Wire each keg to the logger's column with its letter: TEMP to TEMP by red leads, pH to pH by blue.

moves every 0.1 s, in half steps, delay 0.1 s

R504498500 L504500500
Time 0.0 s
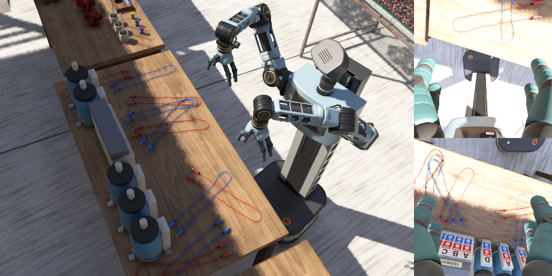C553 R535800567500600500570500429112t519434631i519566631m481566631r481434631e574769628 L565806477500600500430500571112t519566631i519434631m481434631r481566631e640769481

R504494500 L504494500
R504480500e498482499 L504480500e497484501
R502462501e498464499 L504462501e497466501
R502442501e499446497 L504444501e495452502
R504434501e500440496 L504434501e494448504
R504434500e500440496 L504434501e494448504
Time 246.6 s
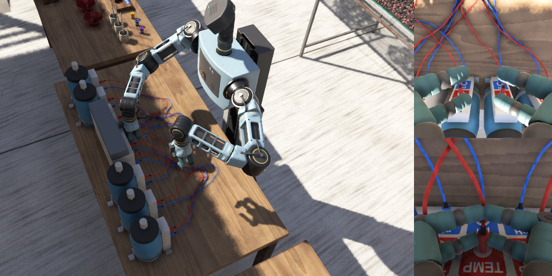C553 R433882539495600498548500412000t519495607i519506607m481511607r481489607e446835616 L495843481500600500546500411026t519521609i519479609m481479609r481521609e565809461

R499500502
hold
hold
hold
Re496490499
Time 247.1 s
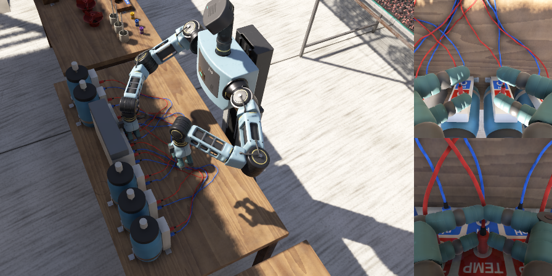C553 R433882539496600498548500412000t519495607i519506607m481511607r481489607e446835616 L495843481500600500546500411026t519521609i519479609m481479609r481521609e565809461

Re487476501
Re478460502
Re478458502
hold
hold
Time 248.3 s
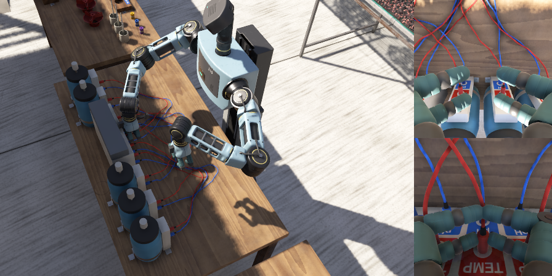C553 R433882539496600498548500412000t519492608i519507608m481512608r481487608e443828616 L495843481500600500546500411026t519521609i519479609m481479609r481521609e566809461

Rt500479505i500526506m500521506r500479506
Rt500491502i500513502m500511503r500489503
Ri500504501m500504501r500496501
hold
Rm500499500
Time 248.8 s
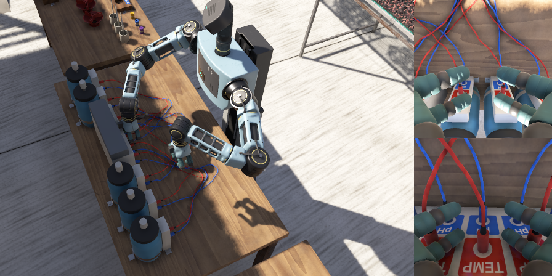C553 R433882539496600498548500412045t519469614i519531615m481531615r481469615e443828616 L495843481500600500546500411026t519521609i519479609m481479609r481521609e566809461

R503500503
R503498503
R503496503
R512478509
R524454516501500498500
R546432526501502496500
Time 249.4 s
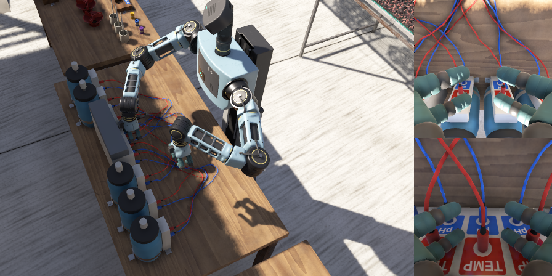C553 R434879540496600498548500412045t519469614i519531615m481530615r481469615e442828617 L495843481500600500546500411026t519521609i519479609m481479609r481521609e566809461

R565420538502502494500
R577416545502502494500
R583416547502502494500
R573426543e488478515
R561438536503502497500e486466509
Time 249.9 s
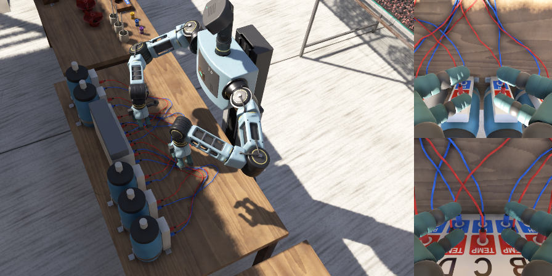C553 R448863547499600499547499412045t519469614i519531615m481530615r481469615e440825622 L495843481500600500546500411026t519521609i519479609m481479609r481521609e566809461

R541458526e487468506
hold
hold
hold
hold
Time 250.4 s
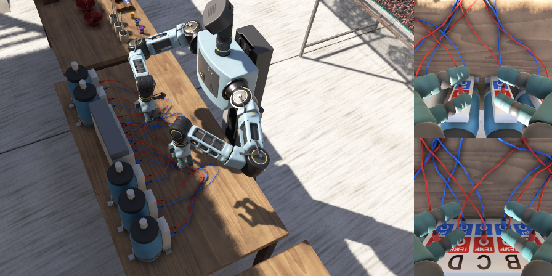C553 R453858550500600500546500411045t519469614i519531615m481530615r481469615e439821623 L495843481500600500546500411026t519521609i519479609m481479609r481521609e566809461

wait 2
R489496530t500507494i500493494m500494494r500507494 L481516523499502502500t500502500i500498500m500498500r500502500
R475492561t500509494i500491494m500491494r500509494e486476563 L460534543499502504500
R460488594t500506497i500495497m500496497r500505497e486470599 L438554566495506509500
R451484616t500504499i500493497m500493497r500507497 L424566580492510516500
R448484626i500498499m500497499r500502499 L420574587489514524500
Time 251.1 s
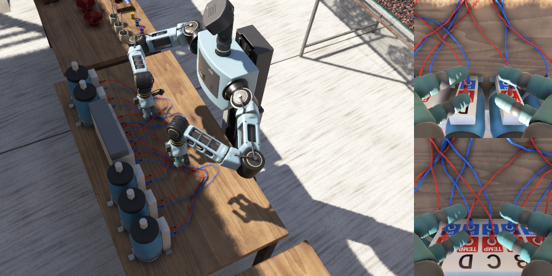C553 R449857559500600500546500411031t519477610i519524610m481524610r481476610e437818636 L488849487497600498545500411030t519523609i519477609m481477609r481523610e557814462

R446482629t500506496i500491495m500491495r500509495 L418578586489516528500
R446482629t500501500i500499500m500499500r500501500 L419580583488518532500
R445482631 L418584580487520534500
R445484631m500503502 L420590574489520534500
R446482629t500499500 L420594570490518532500
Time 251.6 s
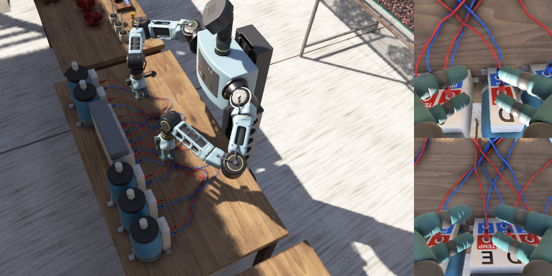C553 R439854582500600499546499411023t519480609i519519608m481519608r481481608e440814658 L473863502481598492536500407030t519523609i519477609m481477609r481523610e546823465

R448474626 L423598561491516529500
R452466614 L428600549493514525500e463548535
R465454587 L440592533495510518500
R479446556 L457578518
R491456529 L474552507
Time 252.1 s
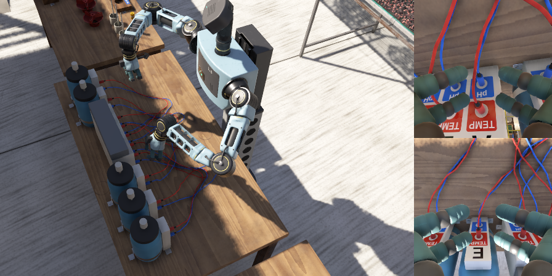C553 R429848607500600499546499411026t519479609i519521609m481521609r481479609e452806680 L456884514462592490525500403030t519523609i519477609m481477609r481523610e537835473

R498474512
hold
hold
hold
hold
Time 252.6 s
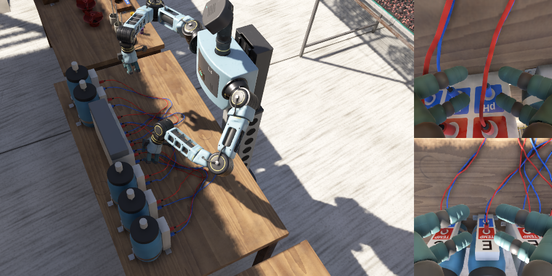C553 R428843610500600500546500411026t519479609i519521609m481521609r481479609e453805680 L453889515461592490525500403030t519523609i519477609m481477609r481523610e536837474

hold
hold
R503498497
hold
R503498497
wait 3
L494514498
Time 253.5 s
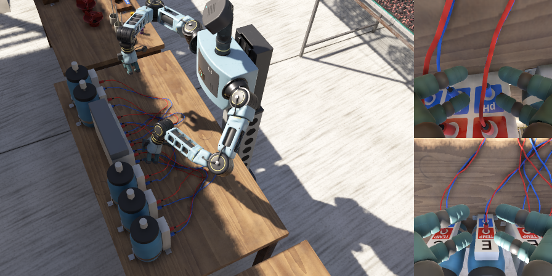C553 R428843609500600500546500411026t519479609i519521609m481521609r481479609e453805680 L453889514461591490525500403030t519523609i519477609m481477609r481523610e536837474

L489530496
L483544494
L483546494
L489532496
L494518498499500502500
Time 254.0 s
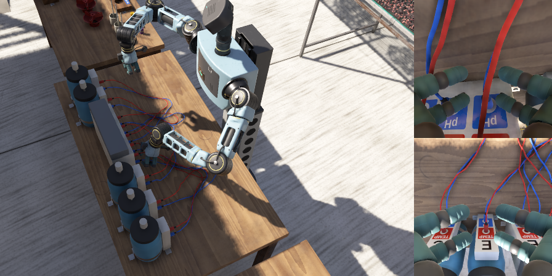C553 R428843609500600500546500411026t519479609i519521609m481521609r481479609e453805680 L450896514461592490524500403030t519523609i519477609m481477609r481523610e535839477

hold
hold
L503500499
Lm500501499
Lt500495500i500505500m500505500r500495500
hold
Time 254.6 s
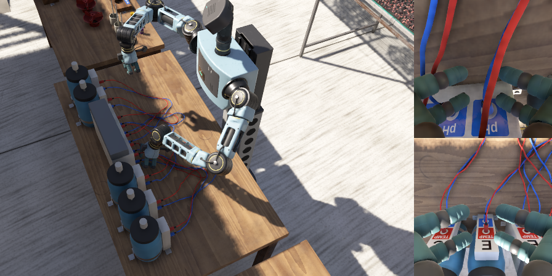C553 R428843609500600500546500411026t519479609i519521609m481521609r481479609e453805680 L450897513460591490525500403029t519522609i519477609m481477609r481522610e535839477

Lt500495500i500505500m500505500r500495500
Lt500495500i500505500m500505500r500495500
Lt500495500i500505500m500505500r500495500
Lt500495500i500505500m500505500r500495500
Lt500495500i500505500m500505500r500495500
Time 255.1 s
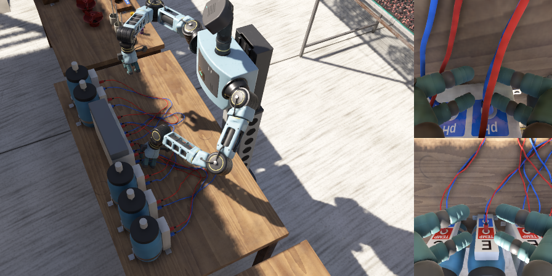C553 R428843609500600500546500411026t519479609i519521609m481521609r481479609e453805680 L450897513460591490525500403013t519514609i519485609m481484609r481515609e535839477

Lt500495500i500505500m500505500r500495500
Lt500495500i500505500m500505500r500495500
Lt500495500i500505500m500505500r500497500
Lt500495500i500505500m500505500r500500499
Lt500495500i500505500m500505500
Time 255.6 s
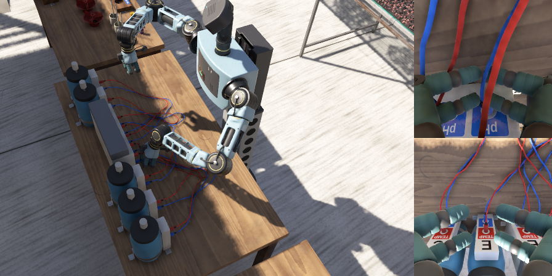C553 R428843609500600500546500411026t519479609i519521609m481521609r481479609e453805680 L450897513460591490525500403000t519507609i519492609m481490610r481510610e535839477

L497500497t500495500i500505500m500500499
L486500491t500494499i500506499
L479500488i500506499
L479498488t500498498i500503498m500501500
L482496491t500495495i500509493m500508496r500494497
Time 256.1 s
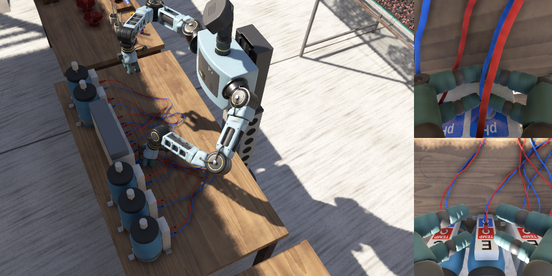C553 R428843609500600500546500411026t519479609i519521609m481521609r481479609e452805680 L448897512461591490525500403000t519504611i519493612m481489609r481510607e534839477

L484498492t500491491i500514487m500514491r500489494
Lt500488489i500517483m500518486r500484489
Lt500489490i500517484m500517486
L493498497r500485489
L501498503i500516485
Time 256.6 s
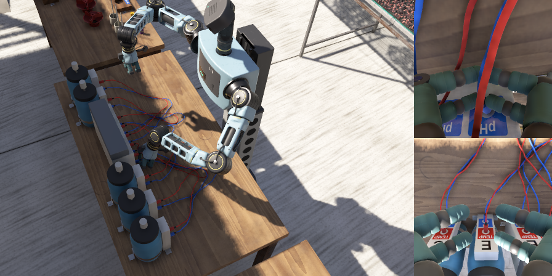C553 R429843609500600500546500411026t519479609i519521609m481521609r481479609e452805679 L448897512460591490524500403000t519503609i519494610m481490609r481510608e534839477

L505498504
L505498504
hold
hold
hold
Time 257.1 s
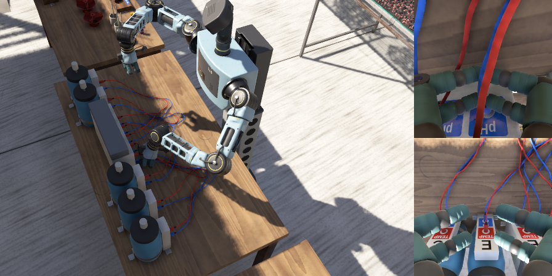C553 R428843609500600500546500411026t519479609i519521609m481521609r481479609e452805680 L448897512460591490525500403000t519503609i519494610m481491610r481510608e535839477

hold
Lt500490492i500516486m500515487r500486490
Lt500498496i500508492m500508493r500494496
Lt500514503i500491501m500492501r500509504
Lt500521505i500478504m500479505r500520508
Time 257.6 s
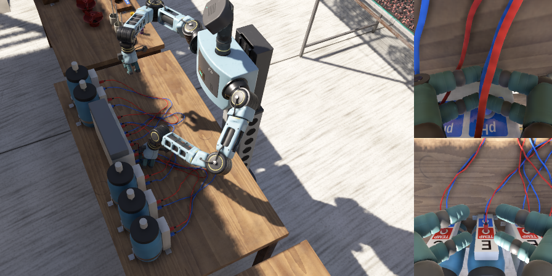C553 R428843609500600500546500411026t519479609i519521609m481521609r481479609e453805680 L449897512460591490525500403000t519506609i519494609m481491610r481510607e535839477

Lt500524505i500476505m500477505r500522508
L498500499m500478504r500521506
Lm500483501r500509502
Lr500503500
Lr500499499
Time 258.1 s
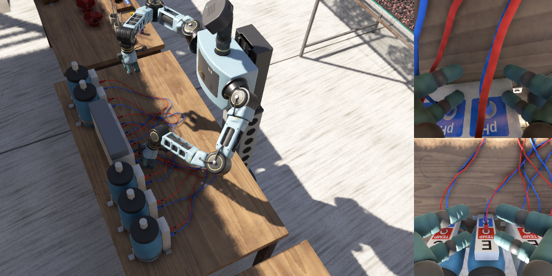C553 R428843609500600500546500411026t519479609i519521609m481521609r481479609e453805680 L448897512460591490525500403044t519530614i519470614m481469615r481531614e534839477

hold
L504498501
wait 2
L506498502m500493499
L508494501
L518474505
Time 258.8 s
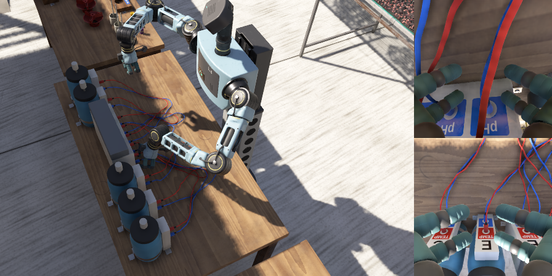C553 R428843609500600500546500411026t519479609i519521609m481521609r481479609e453805680 L449897513460591490524500403044t519530614i519470614m481469615r481530614e535839477

L530450505m500493498
L540426507e516472474
L549414506m500497499
L555408502501498498500m500499500
L556408498502496494500m500499500
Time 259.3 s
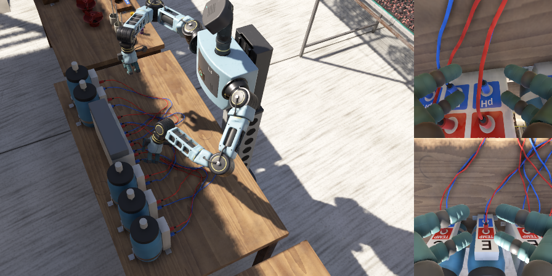C553 R428843609500600500546500411026t519479609i519521609m481521609r481479609e453805680 L456884514460591490525500403044t519530614i519470614m481470614r481530614e538835472

L559410492505490481500m500499500
L557410490511482466500m500499500
L561412487517474451500m500500501
L559414486521470446500m500500501
L555424485520474452500m500500501e474466494
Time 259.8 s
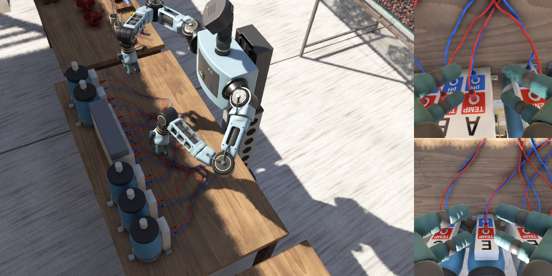C553 R428843609500600500546500411026t519479609i519521609m481521609r481479609e453805680 L468866512482598493537501407044t519530614i519470614m481470615r481530614e537828470

L548436486517478461500m500500499e485464490
L534458489m500500499e493470491
hold
L510490497502498494500
hold
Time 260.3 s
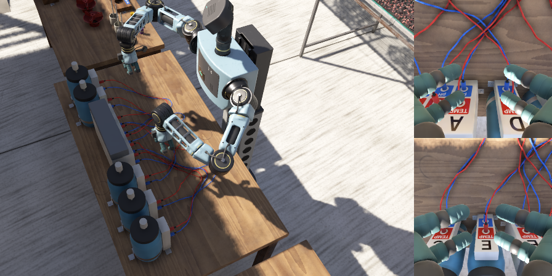C553 R428843609500600500546500411026t519479609i519521609m481521609r481479609e453805680 L474858510499600500546500411044t519530614i519470614m481470614r481530614e536823468

hold
hold
hold
hold
hold
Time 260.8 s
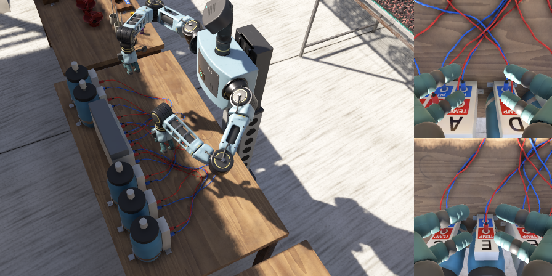C553 R428843609500600500546500411026t519479609i519521609m481521609r481479609e453805680 L474858510499600500546500411044t519530614i519470614m481470614r481530614e535823468

hold
hold
hold
hold
hold
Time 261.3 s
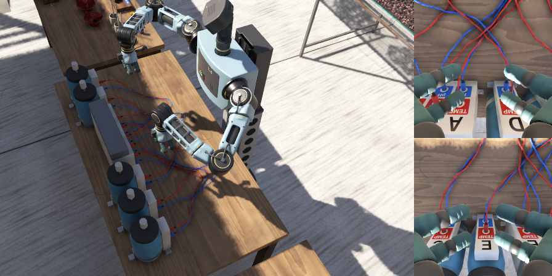C553 R428843609500600500546500411026t519479609i519521609m481521609r481479609e453805680 L474858510499600500546500411044t519530614i519470614m481470614r481530614e535823468

done
